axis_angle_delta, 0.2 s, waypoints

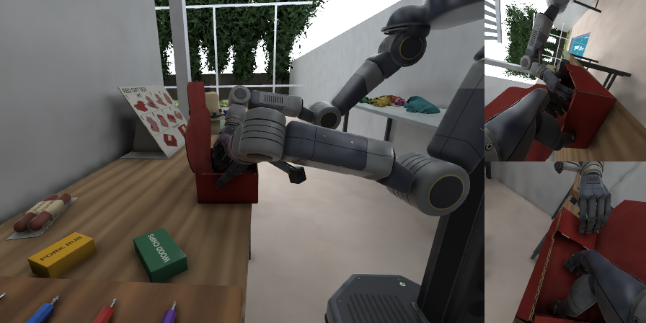R 597 -40 797, 1 -1 -100, 20 98 -1, 70, tips 15 5 124, 21 89 125, 4 90 125, -13 90 122, -27 90 109. L 606 118 848, 57 -31 -76, 15 95 -28, 40, tips 15 -19 125, 21 -76 126, 4 -74 125, -13 -75 122, -27 -77 109. Base. Camera 521 658 1064, 7 -95 -32, -100 -7 -1

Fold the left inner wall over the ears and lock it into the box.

right position: -0.2 0.0 -1.2; rotation: -0.77 0.62 0.16 2.0; gripper: 7.3; thumb: 0.0 0.0 0.0; index: 0.0 0.0 0.0; middle: 0.1 0.6 0.2; ring: 0.0 0.0 0.0; little: 0.0 0.2 0.0
left position: 0.1 -0.3 -1.2; rotation: 0.78 -0.38 0.49 7.1; gripper: 3.9; thumb: 0.0 0.0 0.0; index: 0.0 0.0 0.0; middle: 0.0 0.0 0.0; ring: 0.0 0.0 0.0
base: 0.1 0.0 0.0
